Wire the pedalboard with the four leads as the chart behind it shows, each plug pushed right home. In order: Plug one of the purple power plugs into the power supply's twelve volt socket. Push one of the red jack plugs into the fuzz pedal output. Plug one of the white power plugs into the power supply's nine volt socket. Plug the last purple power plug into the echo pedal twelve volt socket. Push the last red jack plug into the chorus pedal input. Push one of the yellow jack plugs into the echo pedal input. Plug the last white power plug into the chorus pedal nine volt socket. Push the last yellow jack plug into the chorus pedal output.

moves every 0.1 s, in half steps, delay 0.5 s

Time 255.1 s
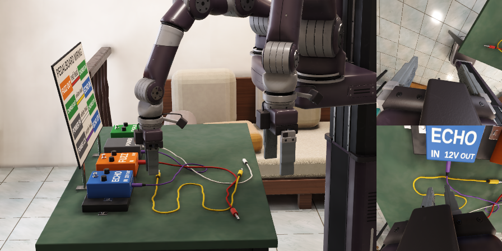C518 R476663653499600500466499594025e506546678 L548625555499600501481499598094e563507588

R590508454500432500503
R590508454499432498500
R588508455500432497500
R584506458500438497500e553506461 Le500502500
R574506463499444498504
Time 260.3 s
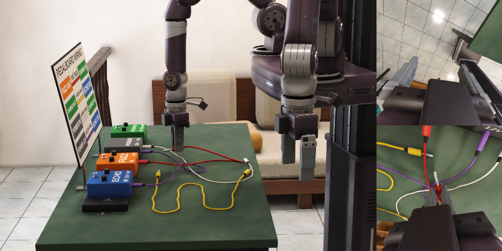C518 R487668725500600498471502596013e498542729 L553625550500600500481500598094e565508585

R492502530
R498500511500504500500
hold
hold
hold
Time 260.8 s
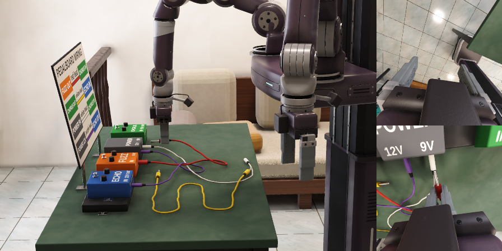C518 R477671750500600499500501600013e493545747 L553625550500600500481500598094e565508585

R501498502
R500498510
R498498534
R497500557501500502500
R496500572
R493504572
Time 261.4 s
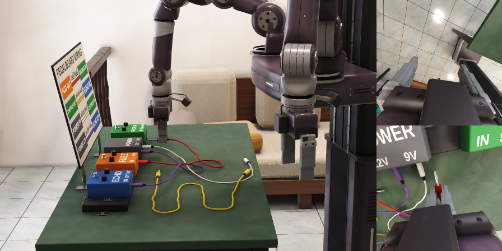C518 R477671753500600499503501600013e493546748 L553625550500600500481500598094e565508585

R491516556
R489522535
R483512517503498500500
R479502505
R478498501
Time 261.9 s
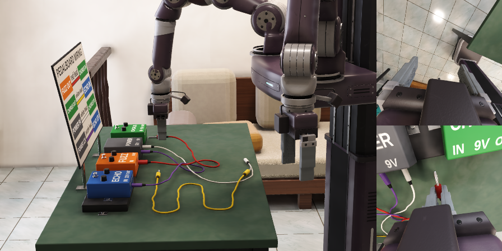C518 R475672765500600499503501600013e495548758 L553625550500600500481500598094e565508585

R476496501
R474498502
R471498501
R470498502
R465498503
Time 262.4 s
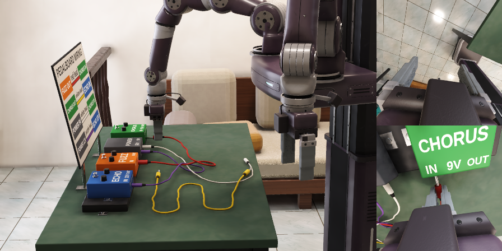C518 R471675772500600500503500600013e495553760 L553625550500600500481500598094e565508585

R461498504
hold
R491498502
R501496502
hold
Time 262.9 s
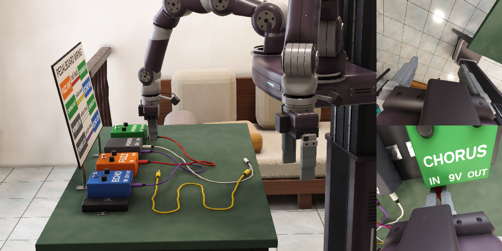C518 R467675772502600500503500600013e493556759 L554625550500600500482500598094e565508585

hold
R500496500
hold
R500496500500500503511 L501502512500506500496
L496512538500518500500
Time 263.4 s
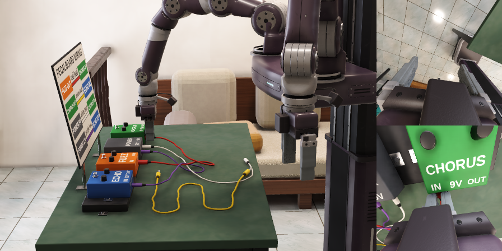C518 R464675772501600500503500600013e493555759 L553625550500600500481500598094e565508585

R503486500 L490524567500532500494
R507462500 L486536592500546500500
R512438506500500500509 L483540609500554500494
R529424519 L482542615501554502500
R541428529499500498507 L480542614501554502494
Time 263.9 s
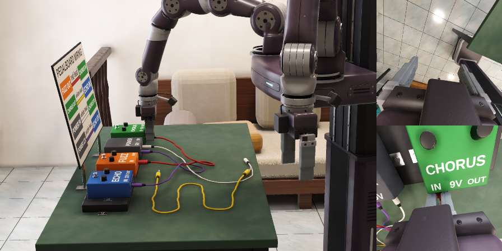C518 R464675772500600500503500600024e493555759 L552625552500600500485500599090e564507586

R542448531 L469544617501558502500
R532476524 L462542614501556502494
R517492513 L468542615500556500500
L481544616501556502494
L493544619501556502500e412554580
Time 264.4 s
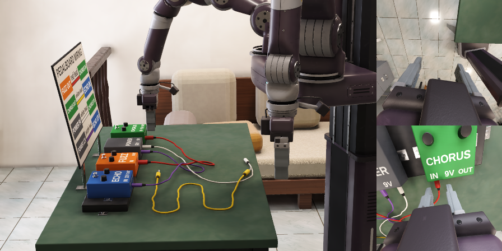C518 R468661775499600501503500600040e499540761 L548636578500600500529500596072e554510591

L499542620504556502494e414558603
L495542618504558502500
L488544618504558502494
L486544619503558500500
L486542617503556500494
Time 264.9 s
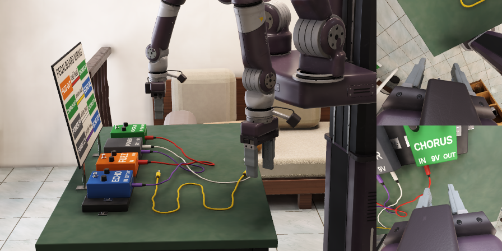C518 R473657779500600500503500600040e501537763 L540648609501600499573500568060e530522608

L486540609503552500500
R503496498 L485534595504546502500
L489526573504536502500
L494516546503522500500
L497508522503510500500
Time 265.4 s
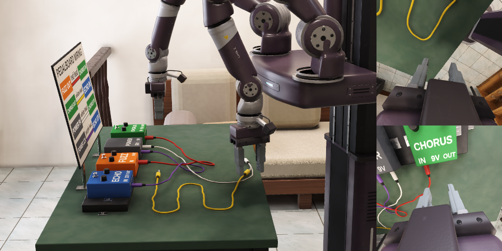C518 R473657779500600500503500600040e501537763 L537659641501600498598500521042e519535649

L498502507503504500497
L500500500502500499497
hold
L502498499
hold
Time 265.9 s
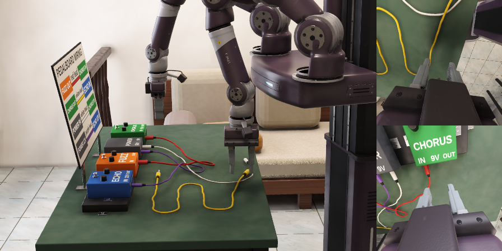C518 R473656779500600500503500600040e501536763 L534667661500600499599500489042e523540668

hold
hold
hold
L502500496
R502496496 L501500494
hold
